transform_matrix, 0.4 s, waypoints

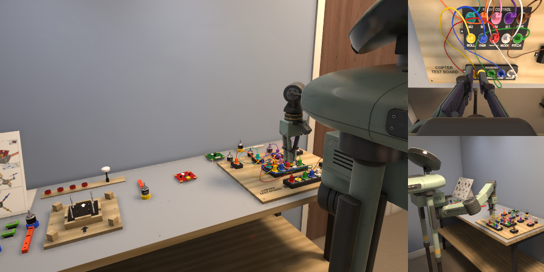R 616 -152 118, 1 0 -100, -1 -100 0, 12. Base. Camera -170 516 539, 88 -35 -31, -39 -92 -5
matrix: 1.000 -0.009 0.009 0.616 -0.009 -1.000 0.001 -0.152 0.009 -0.001 -1.000 0.118; gripper: 0.012
base: 0.000 0.000 0.000

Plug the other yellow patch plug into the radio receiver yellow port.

matrix: 1.000 -0.008 0.004 0.599 -0.008 -1.000 0.002 -0.169 0.004 -0.002 -1.000 0.097; gripper: 0.007
